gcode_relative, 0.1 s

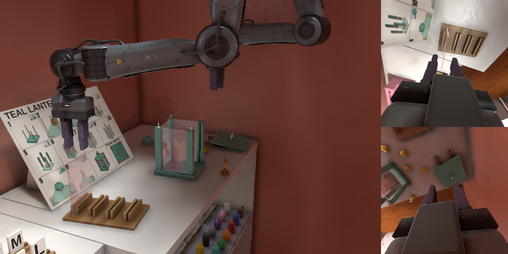R 280 -290 245, 0 0 -100, -16 -99 0, 40. L 427 369 197, 0 0 -100, -98 -18 0, 32. Base. Camera -208 1074 522, 39 -87 -30, -91 -40 0

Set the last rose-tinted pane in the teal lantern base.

T2 G91 G1 X0.0 Y0.1 Z-6.1
